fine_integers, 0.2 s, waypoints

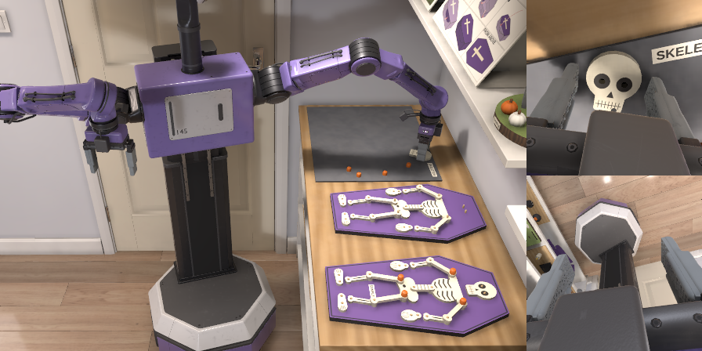R 343 -267 287, 0 0 -100, -38 -93 0, 94. L 159 765 27, 0 0 -100, 78 -63 0, 72. Base. Camera 1624 -211 1146, -78 21 -59, 27 96 -1
34318,-26685,28653,30818,-6059,30,9400,15934,76469,2689,28365,13476,-49,7204,0,0,0

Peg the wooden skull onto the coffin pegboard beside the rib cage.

34303,-26750,28646,30822,-6062,27,9400,15933,76471,2071,28396,13491,75,3204,4,-1,-1
